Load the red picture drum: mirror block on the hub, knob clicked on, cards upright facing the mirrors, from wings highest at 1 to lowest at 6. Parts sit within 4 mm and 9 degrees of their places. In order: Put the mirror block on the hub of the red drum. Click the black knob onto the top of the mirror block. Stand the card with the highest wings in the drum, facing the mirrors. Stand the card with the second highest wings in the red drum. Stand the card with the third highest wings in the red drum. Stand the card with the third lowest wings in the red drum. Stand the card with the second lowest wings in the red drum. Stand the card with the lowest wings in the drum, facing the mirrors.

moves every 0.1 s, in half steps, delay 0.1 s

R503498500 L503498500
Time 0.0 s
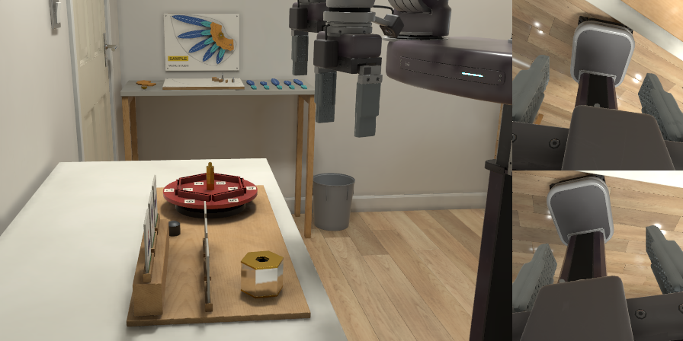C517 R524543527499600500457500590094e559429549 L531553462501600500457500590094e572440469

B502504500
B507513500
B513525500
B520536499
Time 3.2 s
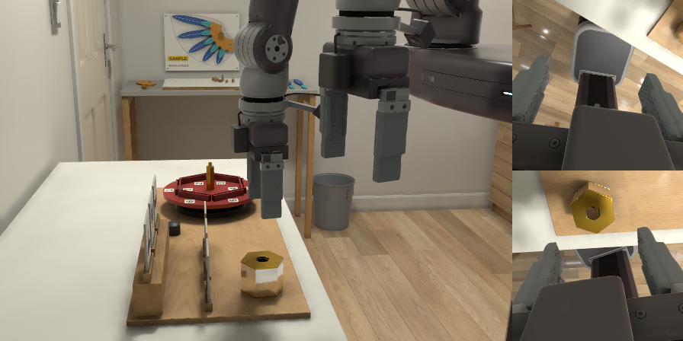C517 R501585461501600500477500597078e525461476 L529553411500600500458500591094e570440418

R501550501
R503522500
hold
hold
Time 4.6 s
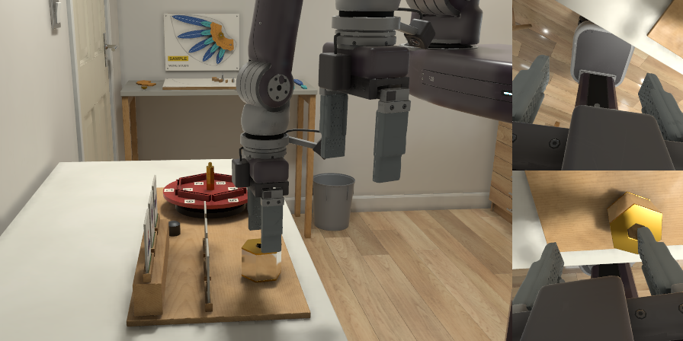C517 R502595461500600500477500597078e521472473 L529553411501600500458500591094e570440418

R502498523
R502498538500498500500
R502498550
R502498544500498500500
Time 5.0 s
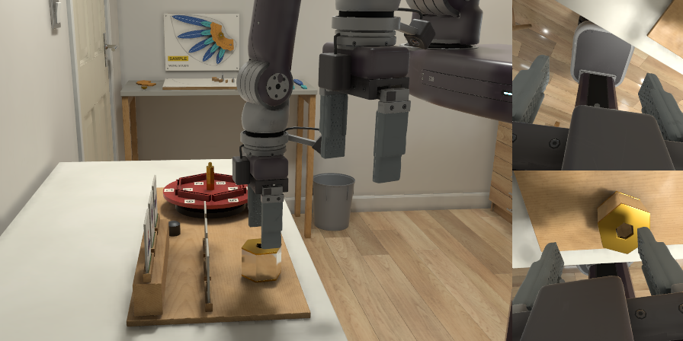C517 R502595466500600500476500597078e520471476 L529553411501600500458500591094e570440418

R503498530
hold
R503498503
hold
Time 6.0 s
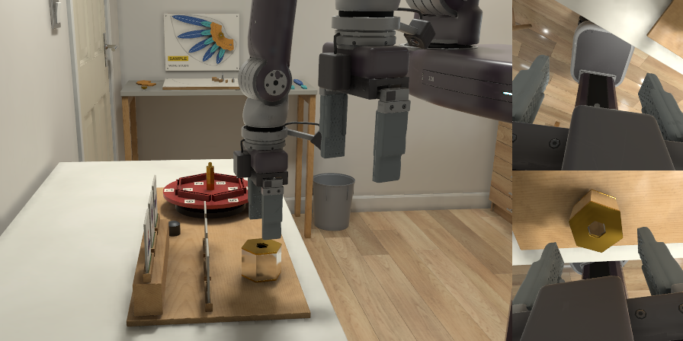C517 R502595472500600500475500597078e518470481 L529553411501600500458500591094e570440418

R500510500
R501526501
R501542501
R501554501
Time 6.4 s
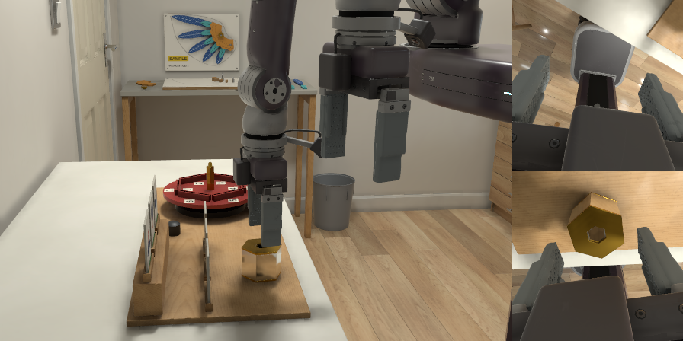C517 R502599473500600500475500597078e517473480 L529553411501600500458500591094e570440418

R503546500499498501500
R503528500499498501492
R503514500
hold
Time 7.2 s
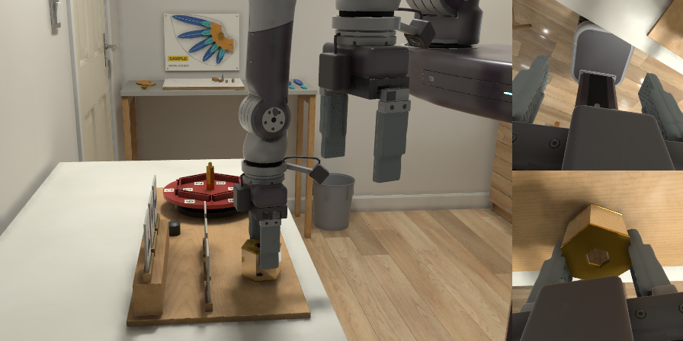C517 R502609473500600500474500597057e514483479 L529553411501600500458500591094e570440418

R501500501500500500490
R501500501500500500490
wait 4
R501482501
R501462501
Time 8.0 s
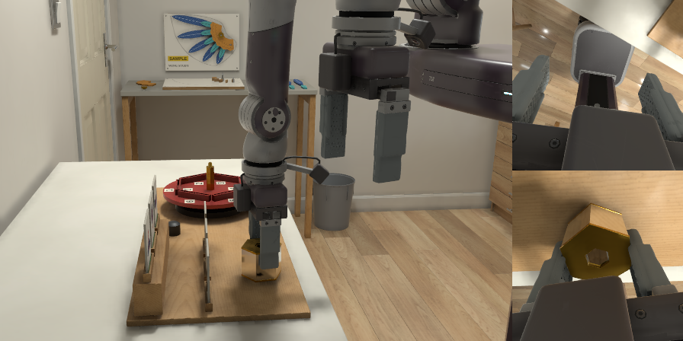C517 R502608473500600500474500597057e514483479 L529553411501600500458500591094e570440418

R498432510500500503500
R494406524500498503500
R485398552496494504500
R477408580495488507500
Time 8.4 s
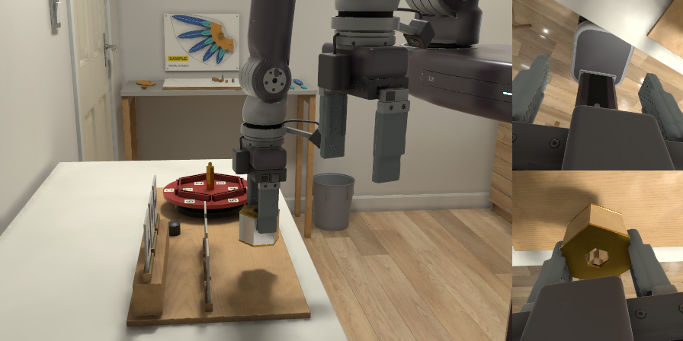C517 R500592477498600499473501596057e518470483 L529553411501600500458500591094e570440418

R470428602495486510500
R465446617494486511500
R462464623494484511500
R463476627495482512500
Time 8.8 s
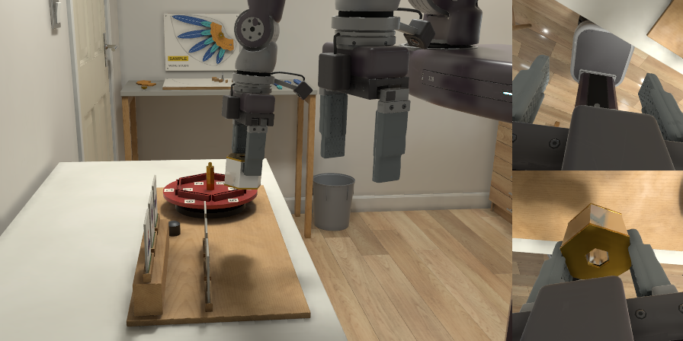C517 R493577499491599492463504593057e524456503 L529553411501600500458500591094e570440418

R462486628496484514500
R462492628495484515500
R462498628495484515500
R461502627498484515500
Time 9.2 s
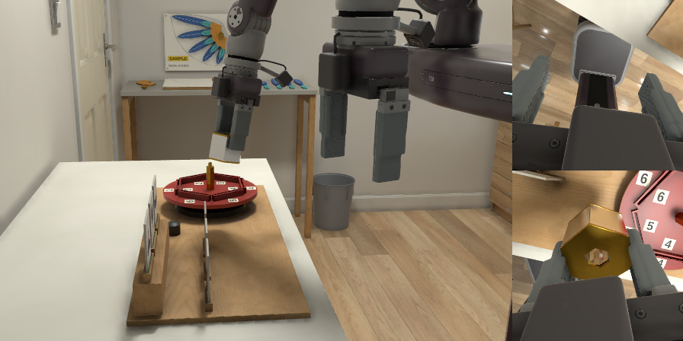C517 R484574527483597485451504587057e530459523 L529553411501600500458500591094e570440418

R462512620498484515500
R468522604496486514500
R481528571499492511500
R492526536
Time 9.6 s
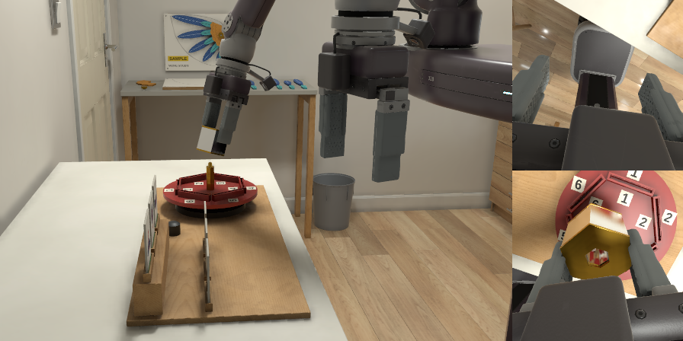C517 R476579552475595480441502581057e529469539 L528553411501600500458500591094e570440418

R498514513
hold
hold
R503498500
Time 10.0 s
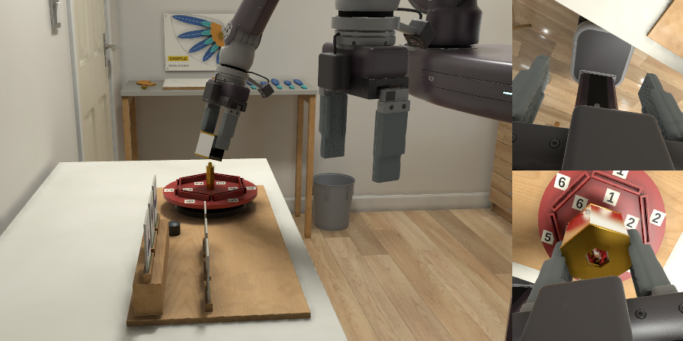C517 R475582555474595481441500581057e528474542 L529553411501600500458500591094e570440418

R504500502
R507512505500498500500
R511524506
R510522505
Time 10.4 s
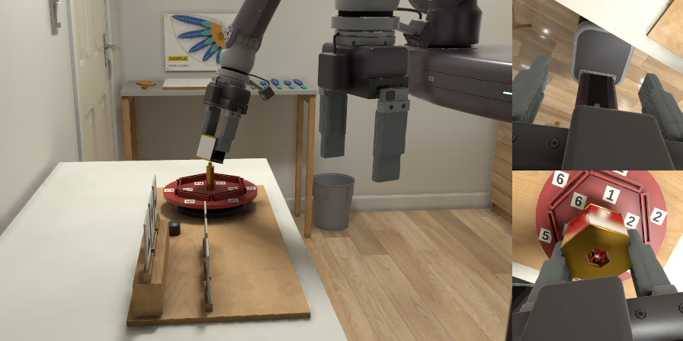C517 R476584556474595480440500580057e528475542 L528553411501600500458500591094e570440418

R504514502
R496506498
R493502495
R496502493
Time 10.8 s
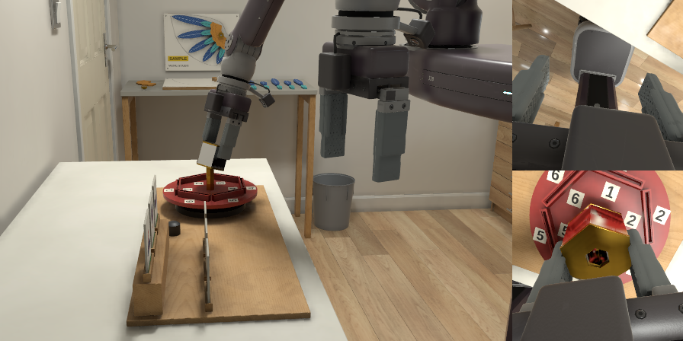C517 R476587556475595480440501580057e527478543 L529553411501600500458500591094e570440418

R499502490
R498504491503500497500
R496504496508500490500
R495500494511500485500
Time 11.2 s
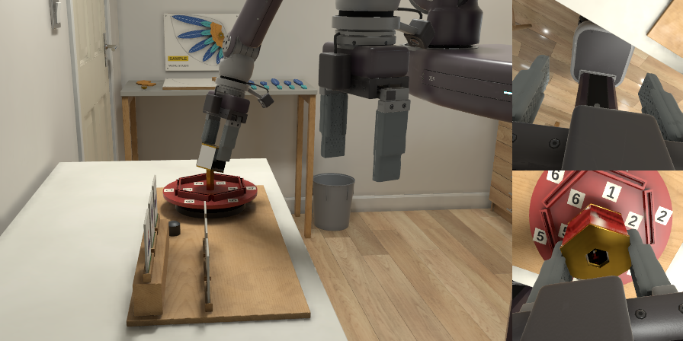C517 R476588555477596483440500580057e526478542 L529553411501600500458500591094e570440418

R495500494515500481500
R496500496517500480500
R497500497515500481500
R500500497511500485500
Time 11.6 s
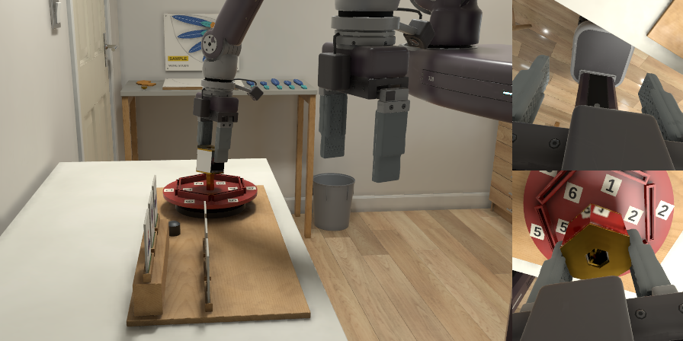C517 R475589555493600494440500580057e519477539 L528553411501600500458500591094e570440418

R503500500509500489500
hold
hold
hold
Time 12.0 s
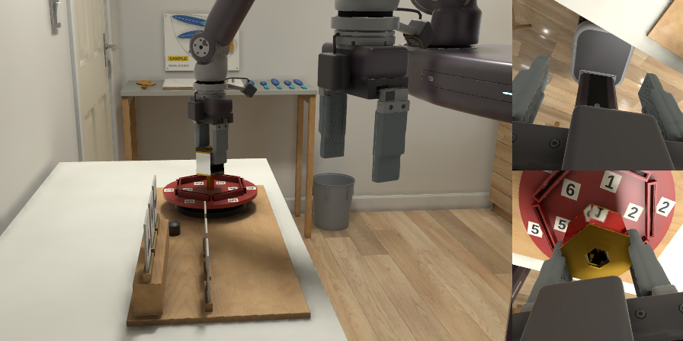C517 R475589555499600499440500580057e516479537 L528553411501600500458500591094e570440418

hold
R503508500
R503522500501500499500
R503530500
R503532500
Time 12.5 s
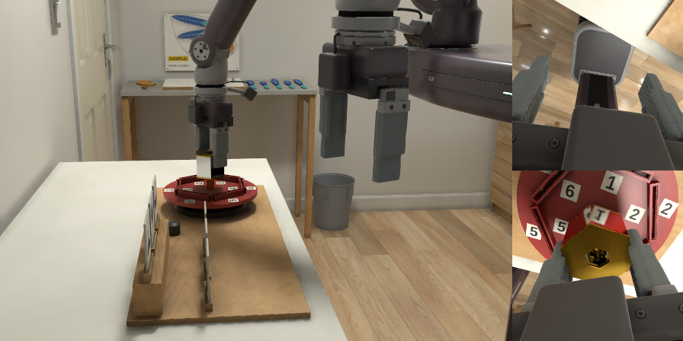C517 R475592554500600499440500580057e515481537 L529553411501600500458500591094e570440418

R503526500
R503518500
R503508500
R503502500500500500517
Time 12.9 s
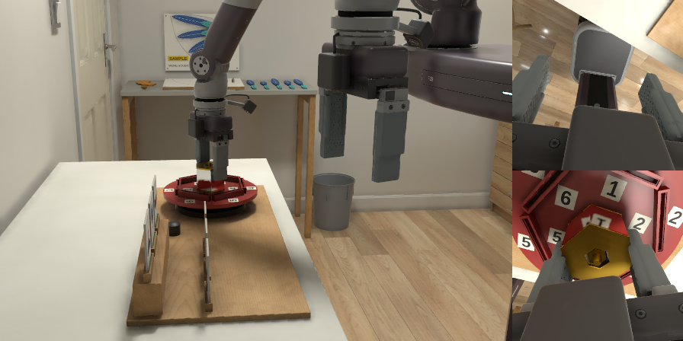C517 R475599554500600500440500580057e514486537 L528553411501600500458500591094e570440418

R503502500
hold
hold
hold
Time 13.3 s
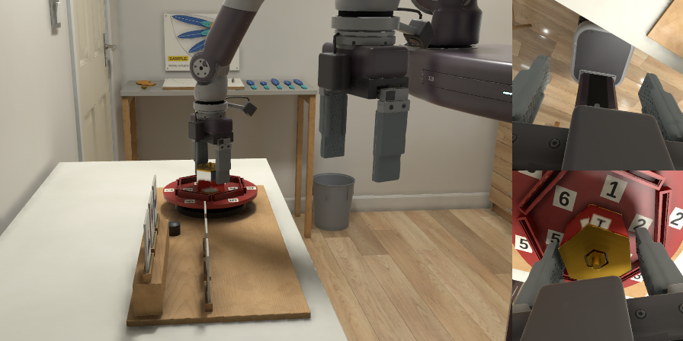C517 R475600555500600500440501580074e514487538 L528553411501600500458500591094e570440418

hold
hold
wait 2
R503496497
hold
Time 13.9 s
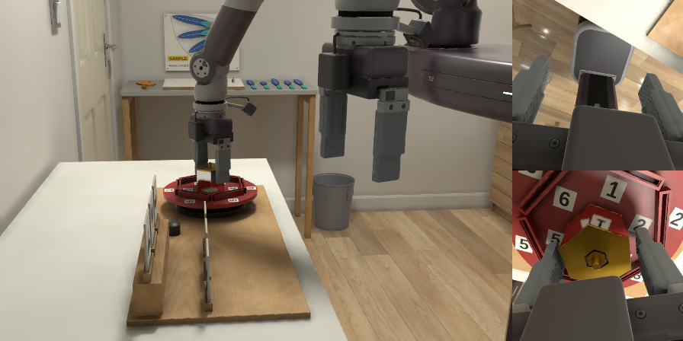C517 R475599555500600500440500580074e514487538 L528553411501600500458500591094e570440418

hold
hold
R503484500
R501466499
R500442494
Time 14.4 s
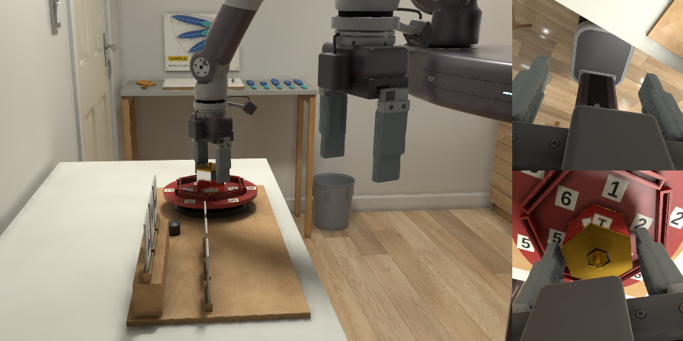C517 R475598554500600500440500580074e514486537 L528553411501600500458500591094e570440418

R497424481500500500492
R484428450
R472446415500500500487
R463472393
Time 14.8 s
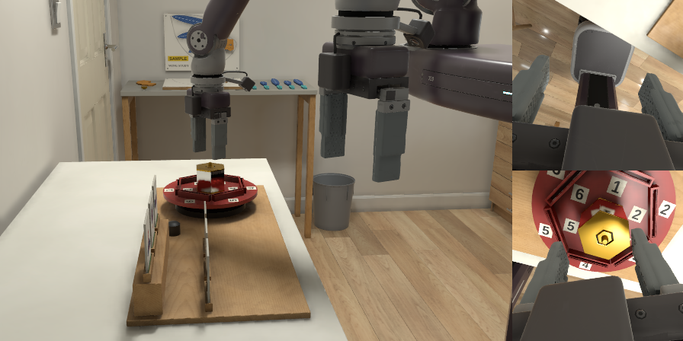C517 R473584549500600500440500580066e516475533 L529553411501600500458500591094e570440418

R459498386499500499493
R462526389
R467548401
R477570427
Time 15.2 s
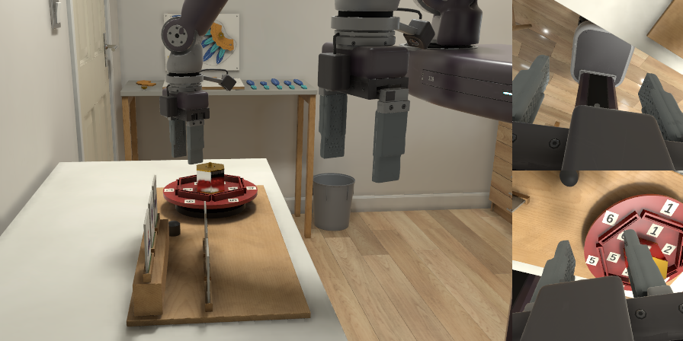C517 R464583526501600500440500580052e511476519 L528553411501600500458500591094e570440418

R487582453
R493566477
R499542490500500503497
R503520497
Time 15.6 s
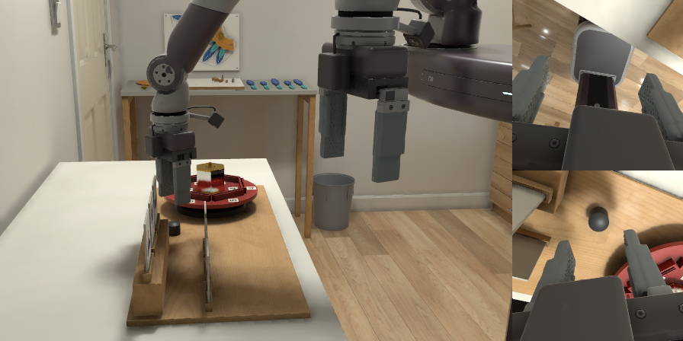C517 R460599514501600500440501580052e506489513 L528553411501600500458500591094e570440418

hold
hold
R501498499
hold
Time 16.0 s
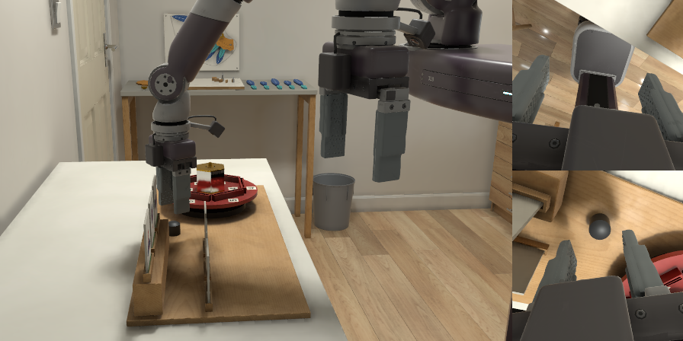C517 R460602514500600500440500580049e506492512 L529553411501600500458500591094e570440418

hold
hold
R504508502500500500493
R503520503500500500491
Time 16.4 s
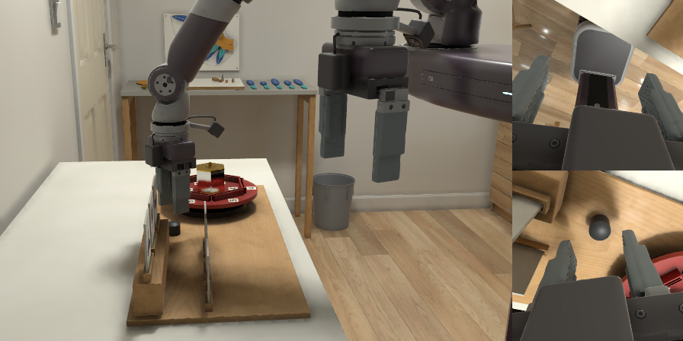C517 R460602514500600500440500580049e506492512 L528553411501600500458500591094e570440418

R501534504
R501544501
R503536500
R501522499500498500495
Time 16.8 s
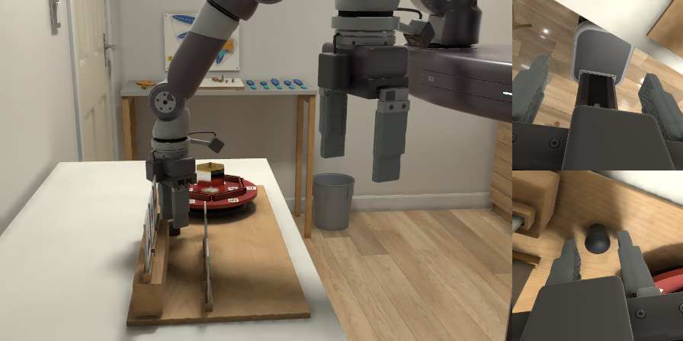C517 R460611515501600500440501580040e505499513 L528553411501600500458500591094e570440418

R501510499
R504504499
R503500500500500503500
hold
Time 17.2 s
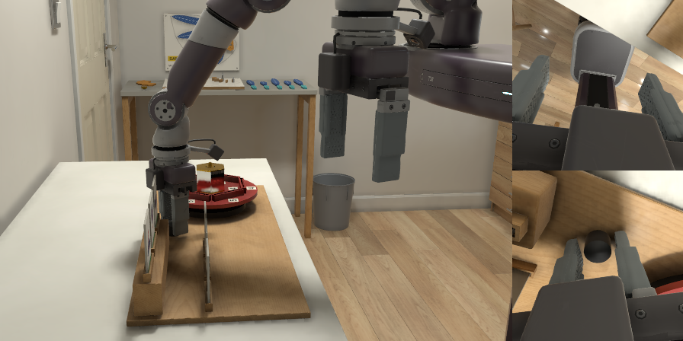C517 R460613515501600500440501580035e504502513 L529553411501600500458500591094e570440418

R501496499
R501496499500500500465
hold
hold
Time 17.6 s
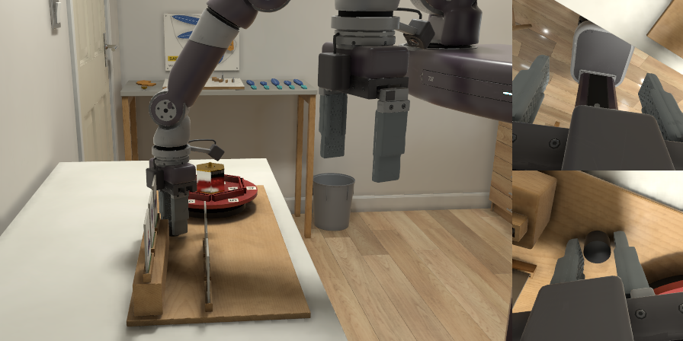C517 R460613515500600500440500580025e504502513 L528553411501600500458500591094e570440418

hold
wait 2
R504482499
R503460500
R505430506500496500500
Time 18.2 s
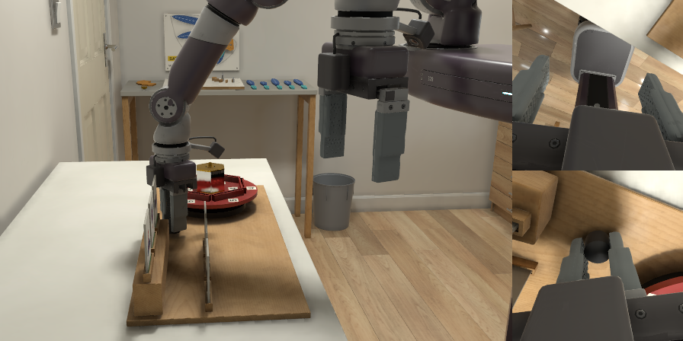C517 R460611515500600500440500580025e505500513 L528553411501600500458500591094e570440418

R510404518500490500500
R520396544500476497500
R530400572500458497500
R537424598500444500500
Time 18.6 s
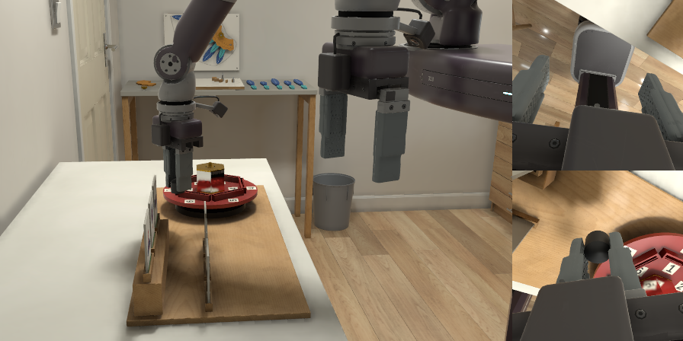C517 R463591522499600500429500571025e508484516 L529553411501600500458500591094e570440418

R543456614500436500500
R545482616501434499500
R541500606501440499500
R530514575503456500500
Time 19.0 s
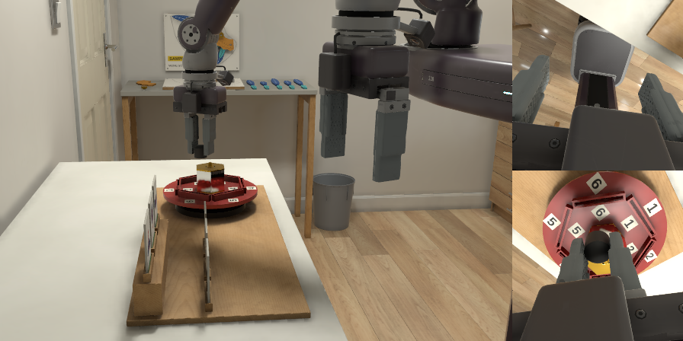C517 R471583546500600499405500531025e515473529 L529553411501600500458500591094e570440418

R519518542501476501500
R510512518501490501500
hold
R503498500501498499500
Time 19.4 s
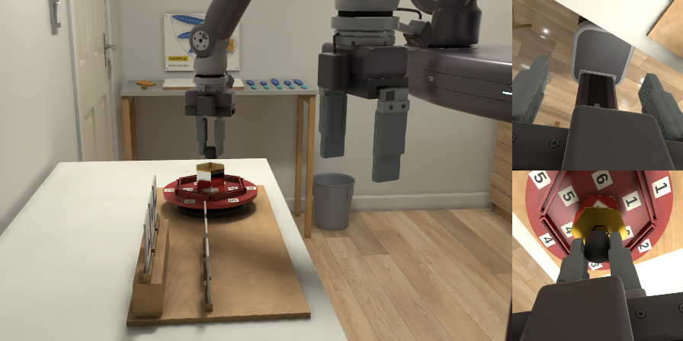C517 R475586554500600500401500515025e516476536 L528553411501600500458500591094e570440418

hold
hold
R499502501
R497508500
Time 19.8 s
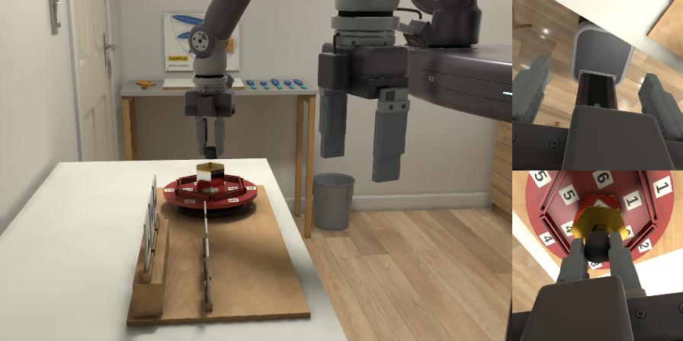C517 R475586554501600500401501514025e516476536 L528553411501600500458500591094e570440418

R500510500
R501510499
R501510499
R503510500
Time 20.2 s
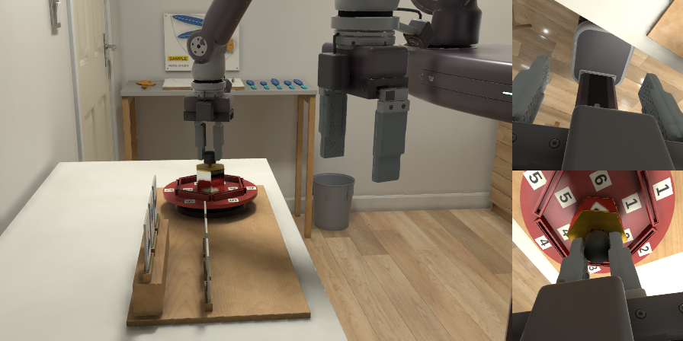C517 R474589554501600500401501514025e515478537 L528553411501600500458500591094e570440418

R503516500
R503522500
R503526500
R503530500
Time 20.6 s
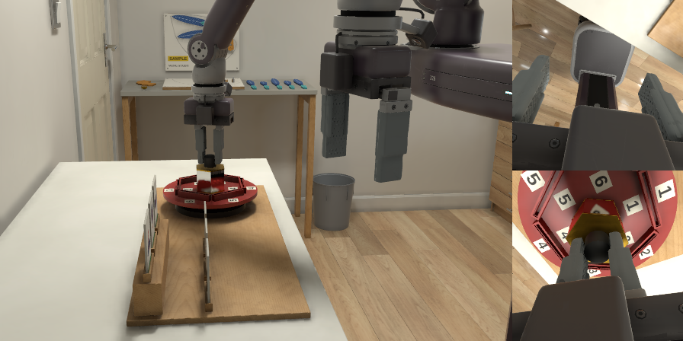C517 R474591554500600500401500514025e515480537 L529553411500600500458500591094e570440418

R503530500
hold
R503524500500500500500
hold
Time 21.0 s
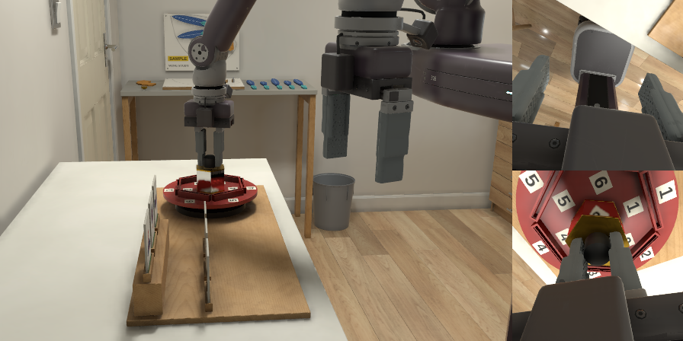C517 R474592554500600500401500514025e514481537 L529553411500600500458500591094e569440418

hold
R503510500
R503498500
R503492500
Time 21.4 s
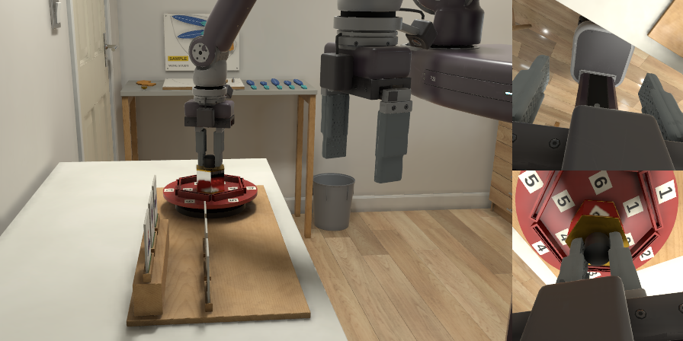C517 R474592554500600500401500514025e515481537 L529553411501600500458500591094e570440418

R503488500
R503486500500500500500
hold
hold
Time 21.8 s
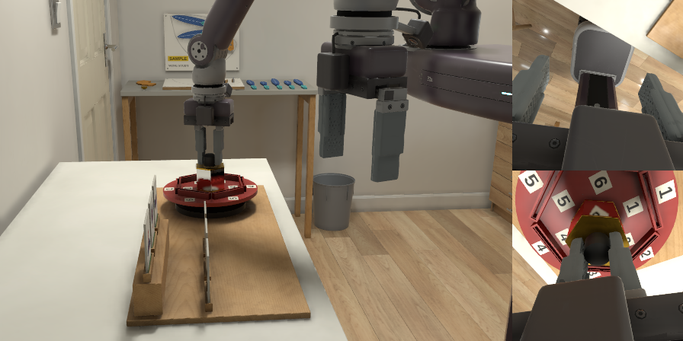C517 R474591555500600500401500514025e515480537 L528553411501600500458500591094e570440418

hold
R503500500
R503506500500500500513
hold
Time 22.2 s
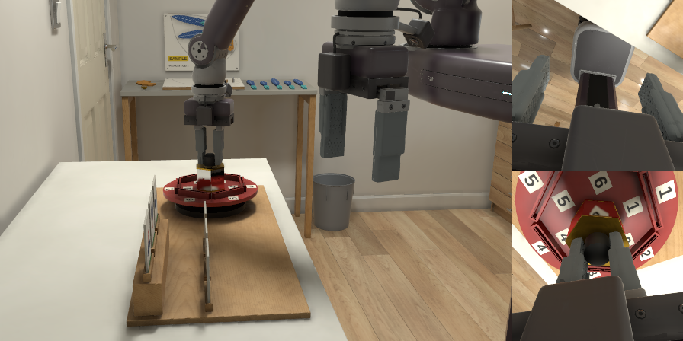C517 R474591555500600500401500514025e515480537 L528553411501600500458500591094e570440418

hold
hold
R503496497
R501484499
R501468499
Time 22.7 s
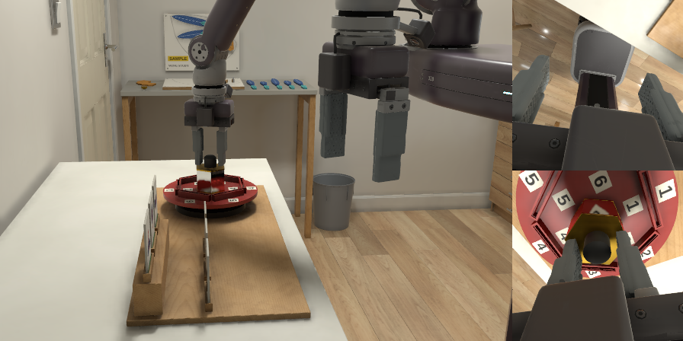C517 R474591555500600500401500514038e515480537 L529553411501600500458500591094e570440418

R501448489
R499436472500498500500
R492442437500494500500
R484456401500490500497
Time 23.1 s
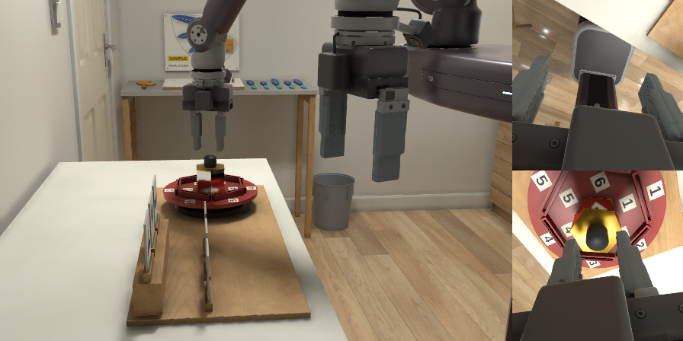C517 R474581552500600500401500514038e517472534 L529553411501600500458500591094e570440418

R482472382500490500500
R481482374499490499500
R481488374499488499500
R480492376497488500500
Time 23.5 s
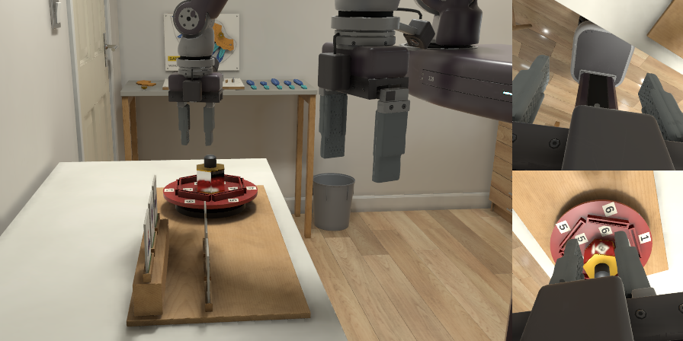C517 R469574528500600501400500506035e516466520 L528553411501600500458500591094e570440418

R481496374497490500500
R481498374497490500496
R481500374499488501500
R481504374499488501500
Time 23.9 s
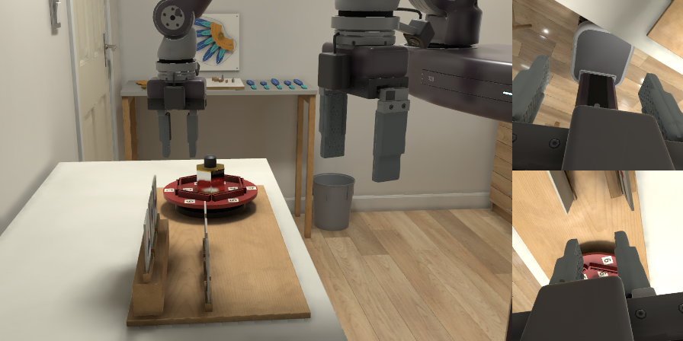C517 R464573500500600500400500498032e514468505 L528553411501600500458500591094e570440418

R481506383497490500500
R484510396497492500500
R490514426499494501500
R495516456499496501500
